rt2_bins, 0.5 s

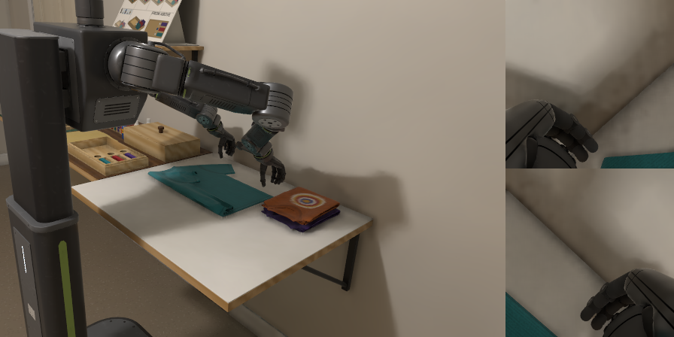R 573 -179 837, 0 0 -100, 100 -1 0, 36, tips 13 15 104, 18 63 105, 3 64 105, -11 64 102, -23 66 92. L 650 120 837, 0 0 -100, -100 1 0, 36, tips 13 -15 105, 17 -64 105, 3 -63 105, -11 -64 102, -23 -66 92. Base. Camera -455 -1033 1385, 69 63 -35, 69 -72 7

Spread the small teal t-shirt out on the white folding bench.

0 130 127 107 128 128 128 141 128 128 128 128 128 128 128 128 128 128 128 128 128 128 128 130 129 107 128 128 128 142 128 128 128 128 128 128 128 128 128 128 128 128 128 128 128 128 128 128
